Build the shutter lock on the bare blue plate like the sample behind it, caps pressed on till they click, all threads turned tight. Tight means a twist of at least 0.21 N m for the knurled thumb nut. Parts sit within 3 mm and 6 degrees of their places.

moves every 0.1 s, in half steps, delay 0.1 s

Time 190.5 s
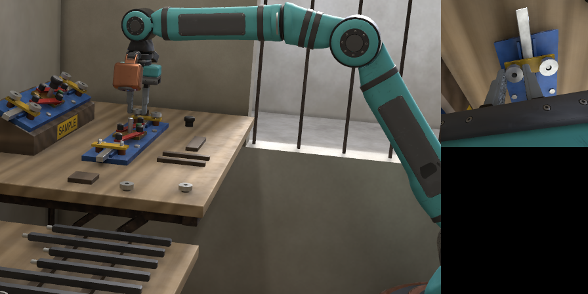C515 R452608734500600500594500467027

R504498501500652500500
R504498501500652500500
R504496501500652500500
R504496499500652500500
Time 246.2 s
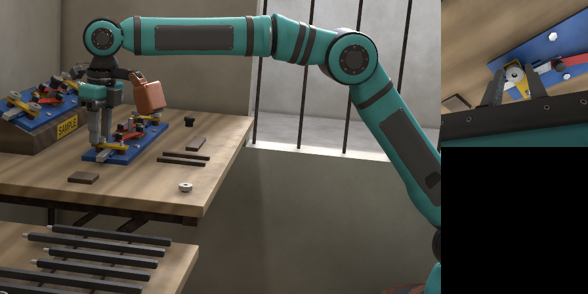C515 R440609655500600500543500590035

R501498502500588500500
R501498502500626500500
R501498502500640500500
R502496501500644500500
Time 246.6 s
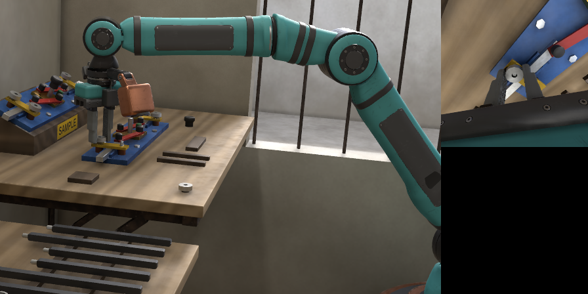C515 R439609655500600500584500554027

R504496501500644500500
R504496501500644500500
R504496501500644500500
R503496503500644500500
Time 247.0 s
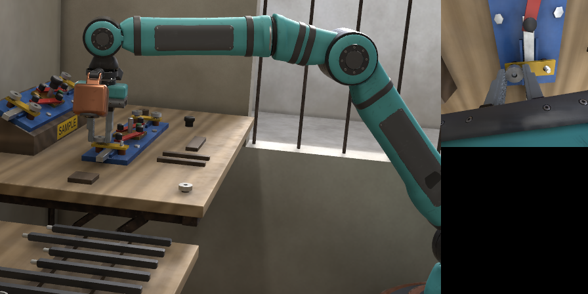C515 R439609655500600500597500478027

R503496503500644500500
R503496503500644500500
R504496501498644499500
R504496501498644499500
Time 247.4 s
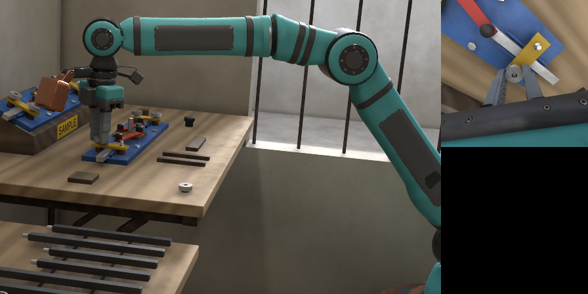C515 R439609655500600500552500415027

R504496501498644499500
R504496501500644500500
R504496501500644500500
R504496501500644500500
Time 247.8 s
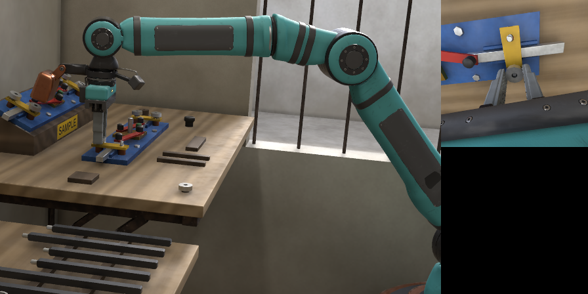C515 R439609655500600500475500403027

R504496501500644500500
R504496501500642500500
R504496501500642500500
R504496501498642499500
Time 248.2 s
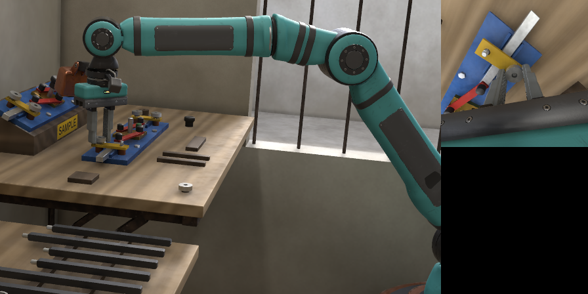C515 R439609655500600500414500449027

R504496501498644499500
R504496501498644499500
R503496503501638498500
R504496501501600498500
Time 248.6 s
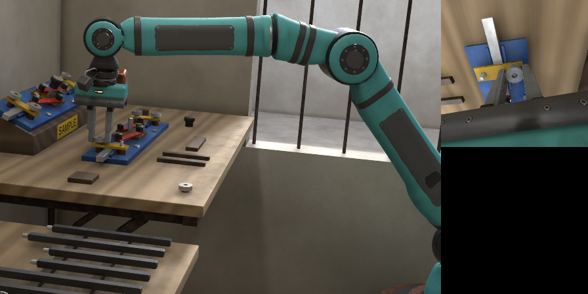C515 R439609655499600500403499525025

R504496501501558498500
hold
hold
hold
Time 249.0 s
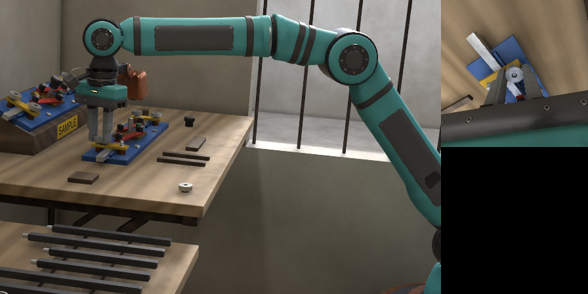C515 R439609655500600500412500548026

hold
R502496501500502500510
R502496501500502500509
hold
hold
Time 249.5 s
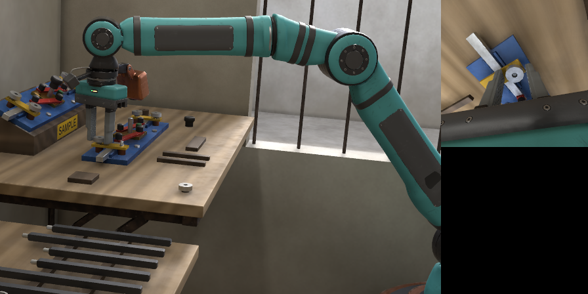C515 R440609655500600500412500548035

R503482503
R503452503
R513432489500494500500
R534430468500480500500
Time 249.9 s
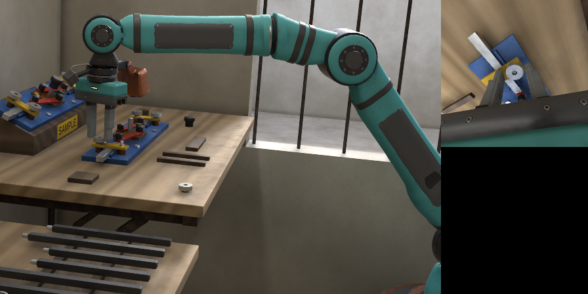C515 R440604655500600500412500548035

R555450443500458500500
R575470425500434500500
R583484417499418502507
R586494414500408500500
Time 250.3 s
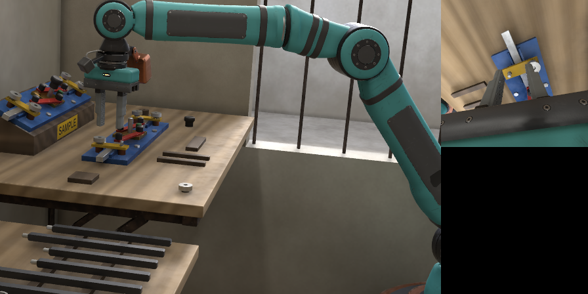C515 R449598645500600500402500521042

R587496412500406500500
R587496412500404500500
R587496412498404499500
R587496412498404499500
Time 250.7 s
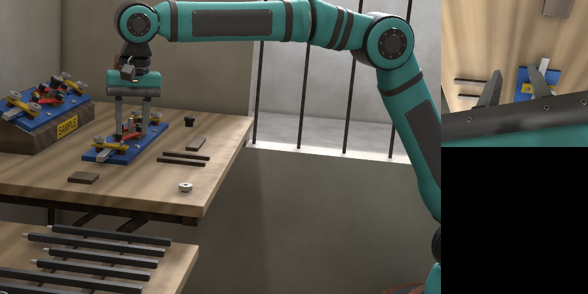C515 R463598630500600501405500468042

R587496412498406499500
R587498412500406500500
R587498412499406502500
R587504412500404500500
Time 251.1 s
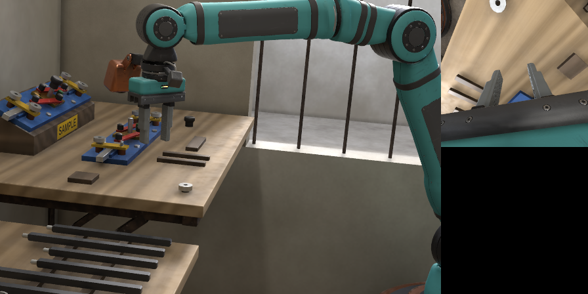C515 R476598616500600501434500425042

R583516417498410499500
R575536425498418499500
R557552443498436499500
R539558465500460500500
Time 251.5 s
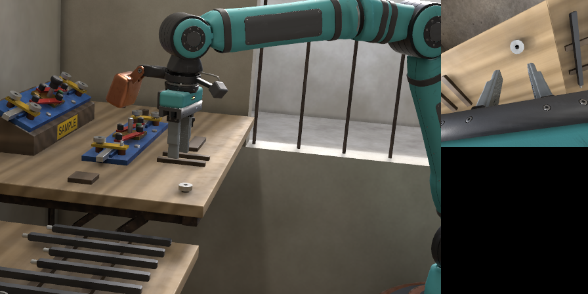C515 R488603604500600500475500403042

R519550483500480500500
hold
hold
hold
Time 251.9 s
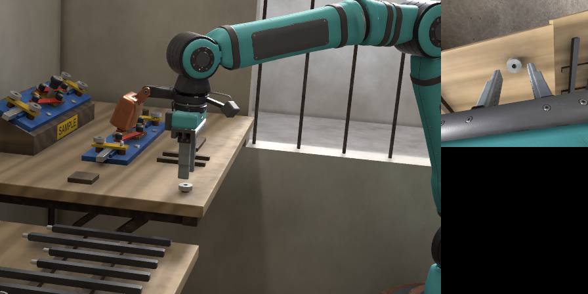C515 R490610601500600501484501401042

hold
R501510502
R501522502
R501534502
R501534502
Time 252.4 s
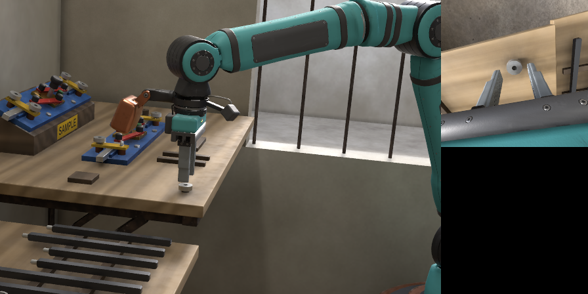C515 R490613601500600500484500401042

R502528501
R502518501
R502510501
R504504501500500500460
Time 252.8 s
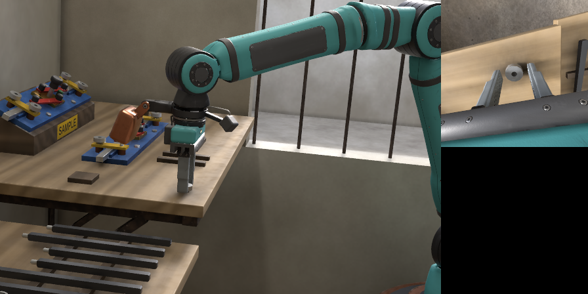C515 R490617601500600500484500401042

R503500503500500500460
R501498502500500500460
hold
R502494501
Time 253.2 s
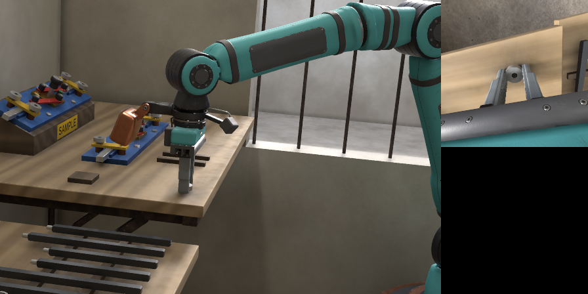C515 R490617602500600500484500401026

R502478501
R501456502499498502500
R495430509499482502500
R488414522500464500500
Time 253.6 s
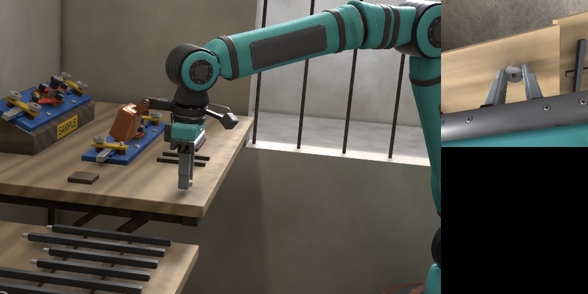C515 R490612602500600500486500401026

R474418541500436500500
R461432560500416500500
R449454573498402499500
R445472580500398500500
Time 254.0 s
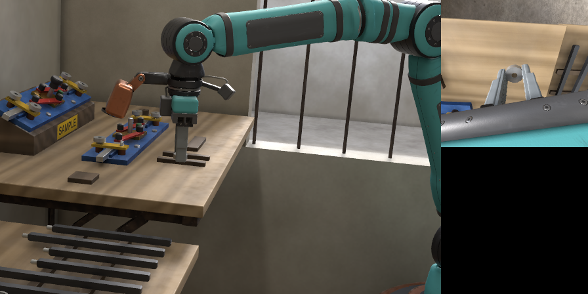C515 R485601609500600500526500403025

R442486584500396500500
R441492585500396500500
R441494587500394500500
R439496587500396500500
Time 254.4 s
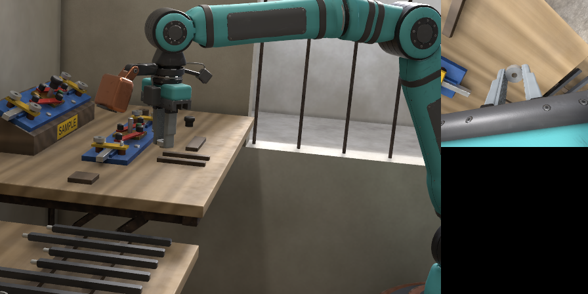C515 R475600622500600500574500433025

R439498587500394500500
R439496585499396502500
R441496587500394500500
R441498587500396500500
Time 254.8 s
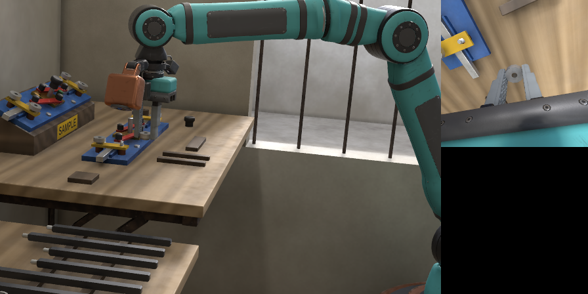C515 R465600636500600500599500485025

R438496589502398501500
R439502585502406501500
R451512572502430501500
R467524551500456500500
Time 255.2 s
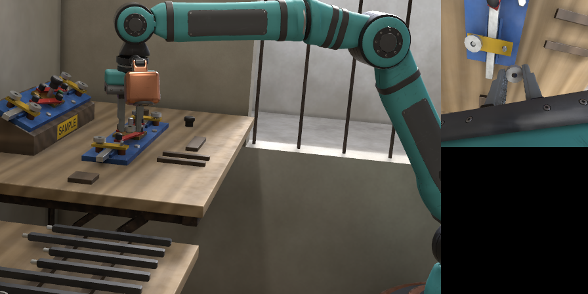C515 R455600649500600500593500537025

R484524529
hold
hold
R501498502
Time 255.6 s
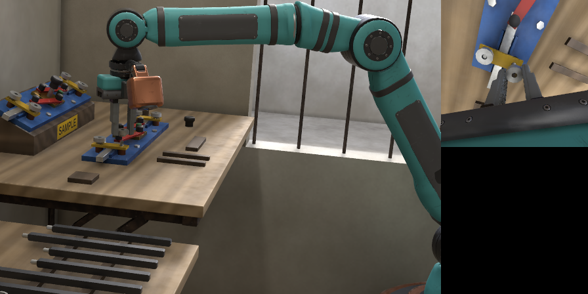C515 R452604653500600500589500545025

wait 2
R502502501
R502506501
R502512501
R501516502
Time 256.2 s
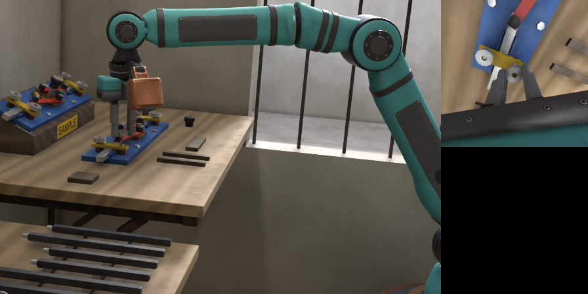C515 R452605653500600500589500545025

R501518502
R503518503
hold
R502506501
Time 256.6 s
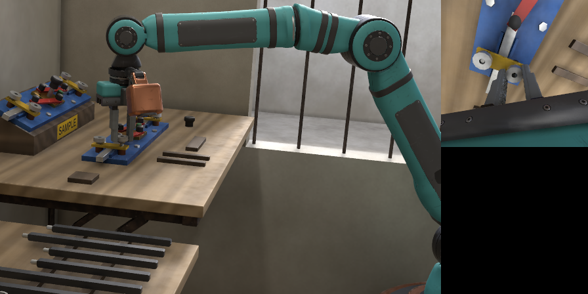C515 R452608653500600500589500545025

R502500501
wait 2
R502500501500544500500
R502500501500588500500
R502500501500626500500
R502500501500640500500
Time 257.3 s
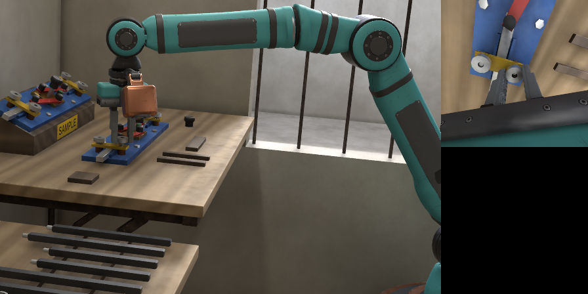C515 R452608653500600500598500520025

R501500502500644500500
R501500502500644500500
R501500502500644500500
R502500501500644500500
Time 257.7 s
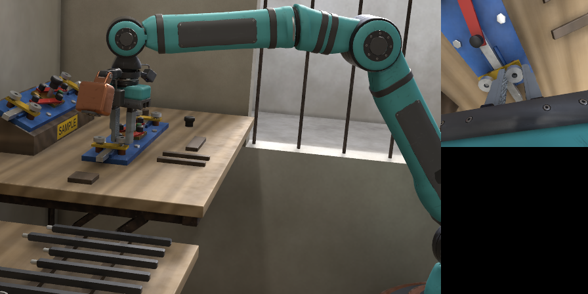C515 R452608653500600500584500445025

R502500501500646500500
R502500501500646500500
R502500501500646500500
R502500501500644500500
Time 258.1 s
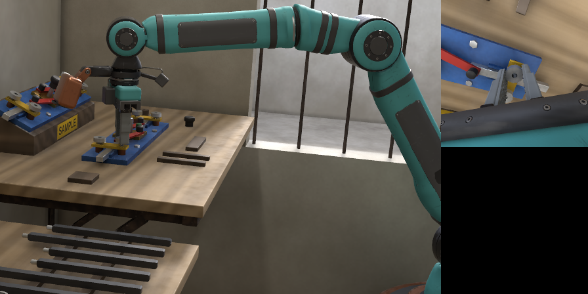C515 R452608653500600500519500402025

R502500501500644500500
R501500502500644500500
R501500502500646500500
R501500502500646500500
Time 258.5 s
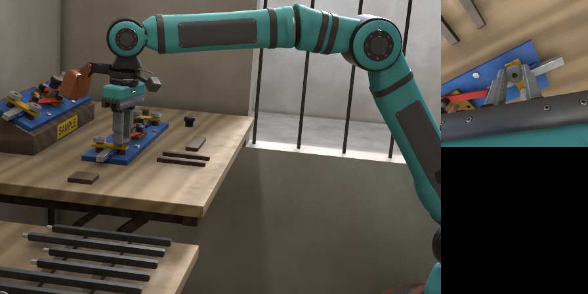C515 R452608653500600500444500417025

R501500502500646500500
R502498501500644500500
R502498501500644500500
R502498501500644500500
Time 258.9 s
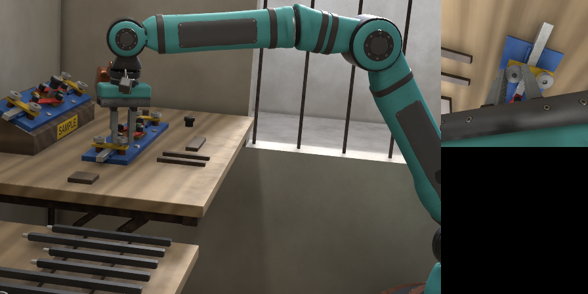C515 R452608653500600500402500483025

R502498501500644500500
R501498502500644500500
R501498502500644500500
R501498502500636500500
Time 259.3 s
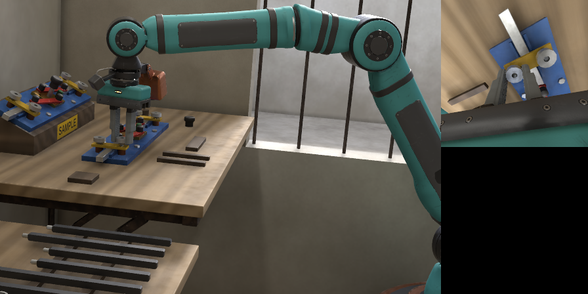C515 R452608653500600500419500558025

R502498501500600500500
R502498501500556500510
hold
hold
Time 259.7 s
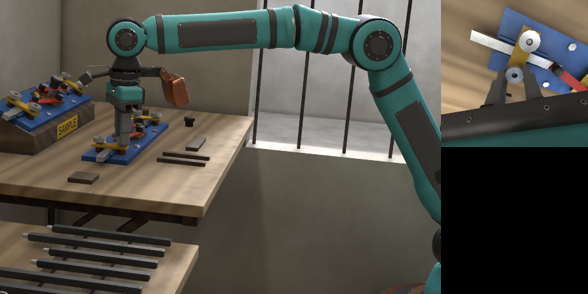C515 R452608653500600500460500592035

R504496501
R504496501499492502500
R504496501499454502500
R502496501500408500500
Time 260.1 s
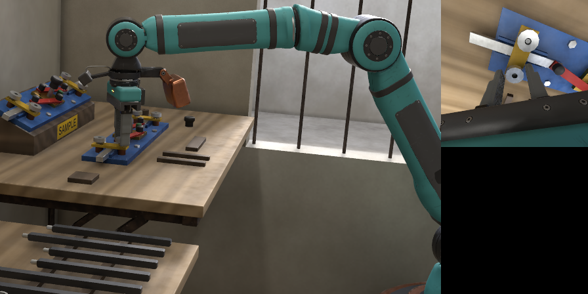C515 R452608653500600500459500591035

R502496501500370500500
R502496501500354500500
R502496501500350500500
R503496503500350500500
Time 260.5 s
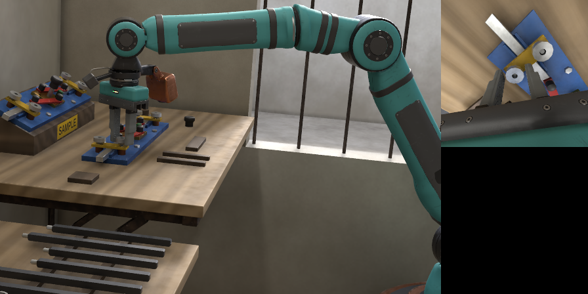C515 R452608653500600500411500546035

R503498503500348500500
R504498501499348502500
R502496501499348502500
R502496501499350502500
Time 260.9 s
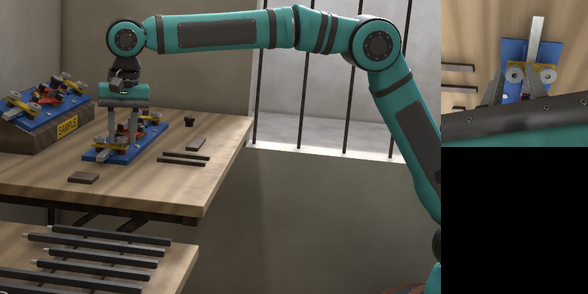C515 R452609653500600500406500465035

R502496501499350502500
R502498501499350502500
R504496501499348502500
R503496503500348500500
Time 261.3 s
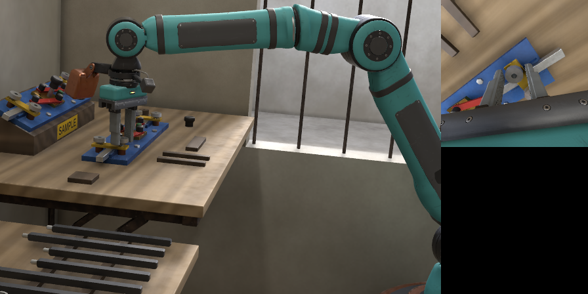C515 R452608653500600500463500407035

R501496502500348500500
R501496502500350500500
R502498501499350502500
R504496501499350502500
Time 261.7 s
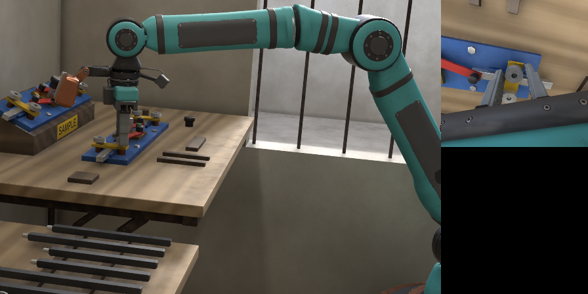C515 R452608653500600500545500411035

R504496501500348500500
R501496502500348500500
R501498502501348498500
R501498502500348500500
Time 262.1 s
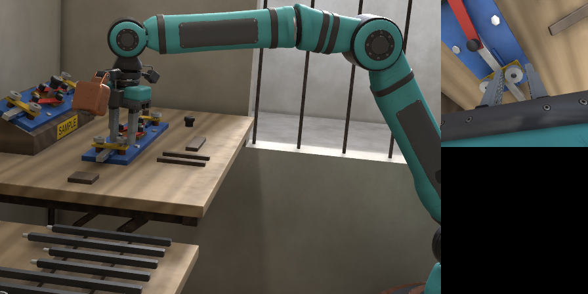C515 R452608653500600500596501474035

R502496501500348500500
R502496501500350500500
R502496501501350498500
R502496501501358498500
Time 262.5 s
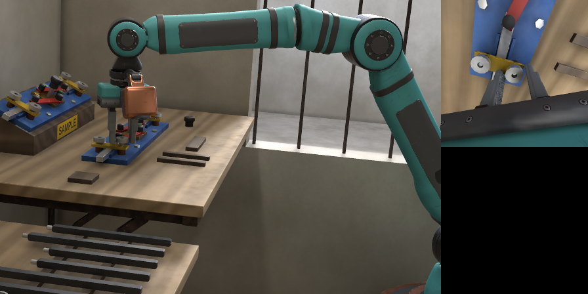C515 R452608653499600500584501554035

R502498501500396500500
R502496501500440500500
hold
hold
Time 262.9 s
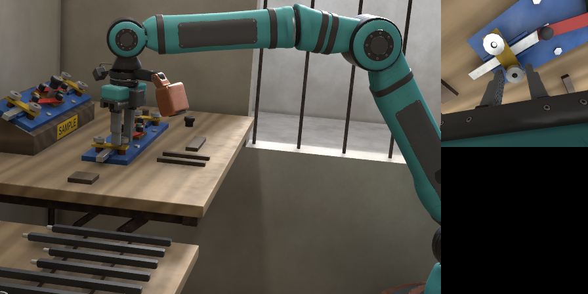C515 R452608653500600500543500590035

hold
hold
R504498501500548500465
R503498503500594500500
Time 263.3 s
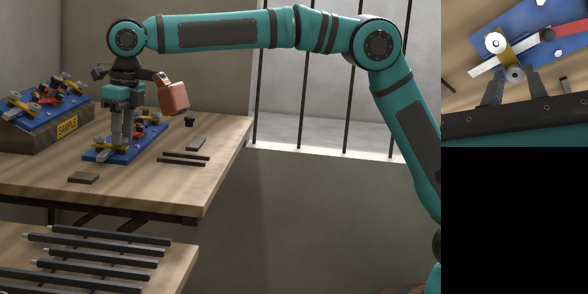C515 R452608653500600500545500590029

R504498501500634500500
R502498501500648500500
R502498501500650500500
R502498501499652502500
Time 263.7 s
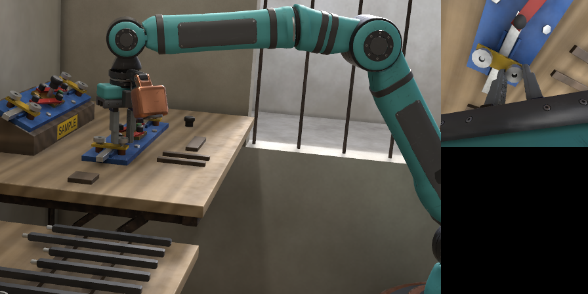C515 R452608653500600500594500534025

R501496502499652502500
R501496502499652502500
R503496503499650502500
R504496501499650502500
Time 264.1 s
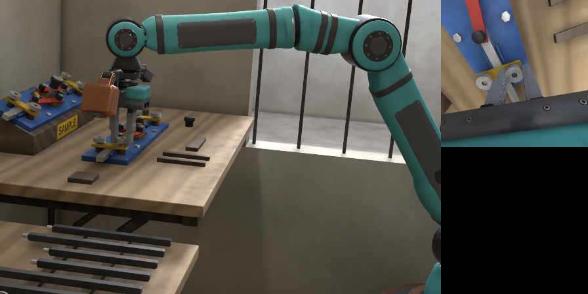C515 R452608653500600500588500453025

R504496501499650502500
R504496501500652500500
R504496501500652500500
R504496501500652500500
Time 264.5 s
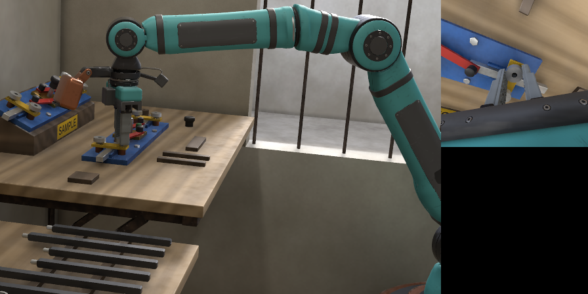C515 R452608653500600500524500403025

R504496501500652500500
R504496501500652500500
R504496501500650500500
R504496501500650500500
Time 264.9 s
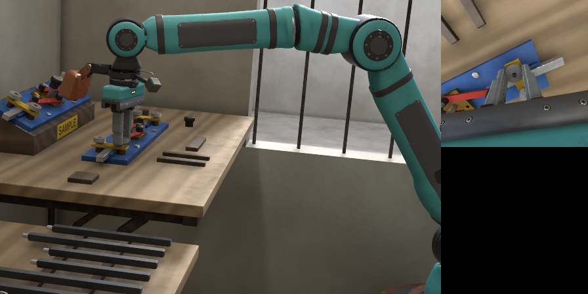C515 R452608653500600500444500417025

R504496499500650500500
R504496499500652500500
R504496499500652500500
R502496499500652500500
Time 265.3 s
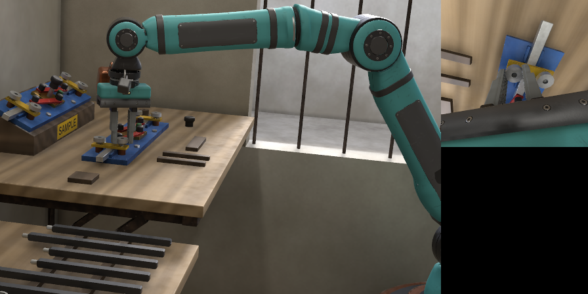C515 R452609653500600500401500486025

R502496499500652500500
R502496499498650499500
R502496499498650499500
R502496499500642500500
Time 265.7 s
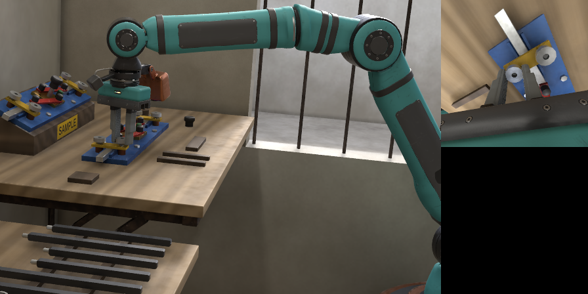C515 R452609653500600500424500564025

R502496501500606500500
R502498501500560500510
hold
hold
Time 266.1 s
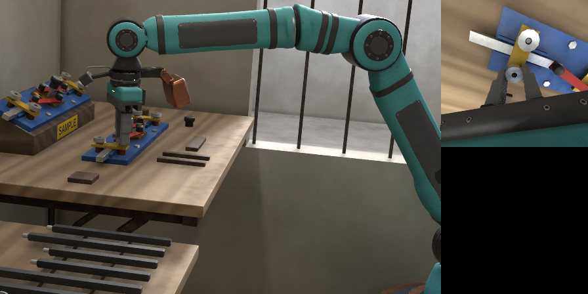C515 R452609653500600500461500592035

R502496501
R502496501499492502500
R502496501499454502500
R502496501500408500500
